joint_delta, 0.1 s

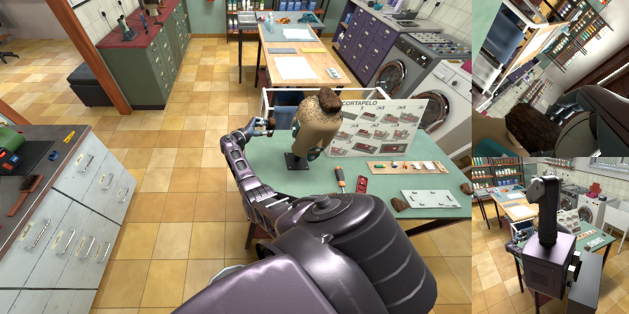R joints 26 7 11 61 -89 -70 1, 479 -471 1135, -50 -86 0, 86 -50 -2, 34, tips 13 15 104, 20 61 105, 5 63 105, -8 36 47, -18 35 42. Torso joints 937. Base. Head -35 53. Camera 113 -45 1650, 49 -34 -80, -57 -82 0

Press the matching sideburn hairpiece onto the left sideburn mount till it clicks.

R529502507454489468524485t503527492i498486496m500486495r500499500l500500500 B500500500
